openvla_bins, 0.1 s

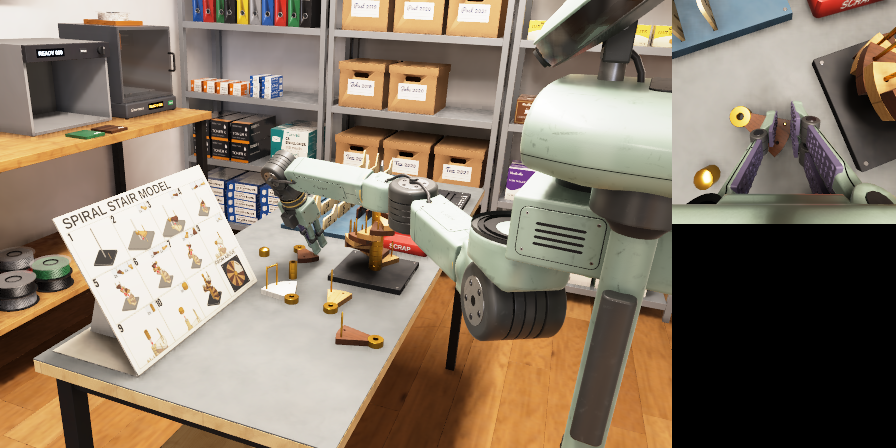R -55 48 1501, 30 70 65, 74 26 -62, 17. Base. Camera 604, 4 -94 -34

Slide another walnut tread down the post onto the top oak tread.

128 128 128 128 128 128 0 128 128 128
